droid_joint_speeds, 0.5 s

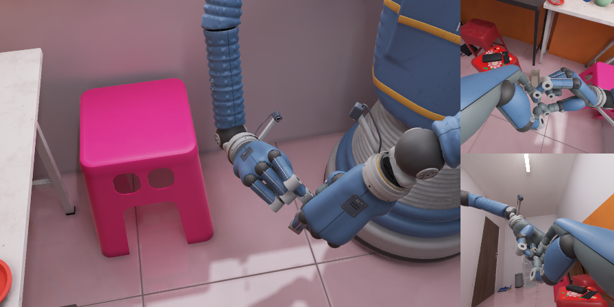R joints 94 29 22 86 -88 83 39, 685 -112 685, 18 95 -25, 58 10 81, 4, tips 30 52 176, 32 94 179, 11 71 107, -19 67 95. L joints 112 9 47 83 -47 -30 51, 676 -111 678, -45 -39 -80, -89 19 41, 7, tips 30 -50 176, 33 -95 179, 11 -71 108, -18 -66 97. Torso joints 18. Camera 1289 95 1573, -53 -37 -76, -56 83 -1

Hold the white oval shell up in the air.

[0.03, 0.01, -0.02, -0.01, -0.03, 0.00, 0.04, 0.98, 0.000, 0.004, 0.000, -0.001, 0.003, 0.000, -0.002, -0.005, 0.019, 0.000, -0.005, 0.020, 0.00, 0.01, 0.01, 0.00, 0.01, 0.00, 0.00, 0.98, 0.000, 0.000, 0.000, 0.000, 0.000, 0.000, 0.000, 0.000, 0.000, 0.000, 0.000, 0.000, 0.000]
